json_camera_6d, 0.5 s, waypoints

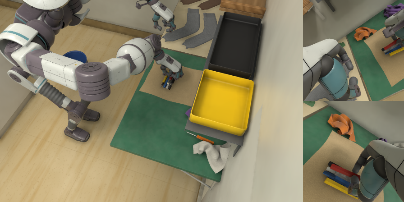R 112 -131 1404, 1 56 83, 91 34 -24, 0, tips 24 43 133, 27 71 136, 9 55 85. L 71 -399 1434, 2 57 82, -94 -26 20, 11, tips 24 -36 133, 26 -80 135, 9 -54 93. Base. Camera 1918, -1 -56 -83
{"right": {"position": [0.112, -0.131, 1.404], "rotation": [0.414, -0.758, 0.504, 0.910, 0.336, -0.241], "gripper": 0.000, "thumb": [0.024, 0.043, 0.133], "index": [0.027, 0.071, 0.136], "middle": [0.009, 0.055, 0.085]}, "left": {"position": [0.071, -0.399, 1.434], "rotation": [-0.332, 0.780, -0.531, -0.943, -0.264, 0.201], "gripper": 0.011, "thumb": [0.024, -0.036, 0.133], "index": [0.026, -0.080, 0.135], "middle": [0.009, -0.054, 0.093]}, "base": [0.000, 0.000, 0.000]}

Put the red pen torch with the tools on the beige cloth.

{"right": {"position": [0.107, -0.126, 1.417], "rotation": [0.477, -0.733, 0.484, 0.879, 0.389, -0.277], "gripper": 0.000, "thumb": [0.024, 0.045, 0.132], "index": [0.027, 0.068, 0.134], "middle": [0.009, 0.055, 0.085]}, "left": {"position": [0.071, -0.400, 1.434], "rotation": [-0.332, 0.780, -0.531, -0.943, -0.264, 0.201], "gripper": 0.011, "thumb": [0.024, -0.037, 0.133], "index": [0.026, -0.080, 0.135], "middle": [0.009, -0.054, 0.093]}, "base": [0.000, 0.000, 0.001]}
